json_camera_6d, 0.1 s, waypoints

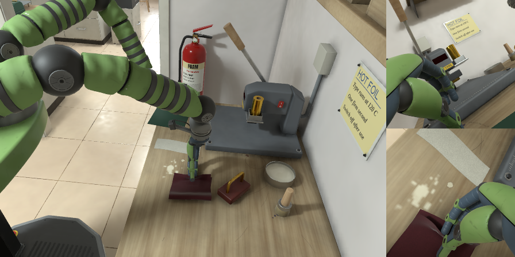R -2 152 933, -6 99 14, 1 -14 99, 21, tips 15 23 147, 23 59 144, 6 59 143. L -1 -84 1214, 61 78 13, -61 36 70, 41, tips 14 -12 146, 23 -69 144, 6 -69 143. Camera 722, 5 -79 -61
{"right": {"position": [-0.002, 0.152, 0.933], "rotation": [-0.998, -0.063, 0.005, 0.013, -0.138, 0.990], "gripper": 0.021, "thumb": [0.015, 0.023, 0.147], "index": [0.023, 0.059, 0.144], "middle": [0.006, 0.059, 0.143]}, "left": {"position": [-0.001, -0.084, 1.214], "rotation": [-0.495, 0.513, -0.701, -0.615, 0.364, 0.700], "gripper": 0.041, "thumb": [0.014, -0.012, 0.146], "index": [0.023, -0.069, 0.144], "middle": [0.006, -0.069, 0.143]}}

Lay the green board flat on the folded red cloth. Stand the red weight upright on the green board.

{"right": {"position": [-0.002, 0.152, 0.932], "rotation": [-0.998, -0.063, 0.004, 0.013, -0.139, 0.990], "gripper": 0.021, "thumb": [0.015, 0.023, 0.146], "index": [0.023, 0.058, 0.143], "middle": [0.006, 0.059, 0.143]}, "left": {"position": [-0.002, -0.100, 1.202], "rotation": [-0.493, 0.517, -0.700, -0.620, 0.356, 0.699], "gripper": 0.041, "thumb": [0.015, -0.013, 0.147], "index": [0.023, -0.069, 0.144], "middle": [0.006, -0.069, 0.144]}}
